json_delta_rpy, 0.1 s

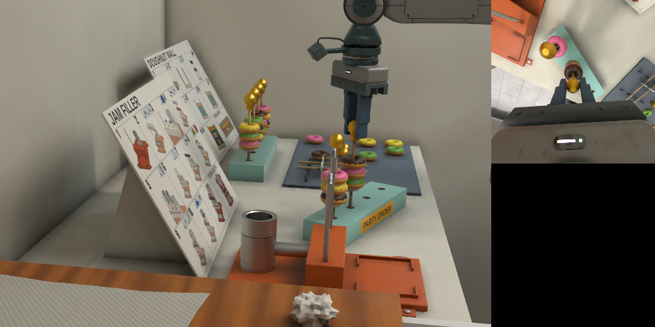R 597 236 189, 0 0 -100, 37 -93 0, 25. Base. Camera 923 1522 485, -9 -96 -27, -100 9 2

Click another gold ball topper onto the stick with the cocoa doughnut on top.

{"arm": {"position": {"x": 0.2, "y": -0.7, "z": -3.2}, "rotation": {"roll": -0.6, "pitch": 0.1, "yaw": 0.0}, "grip": 0.22}}
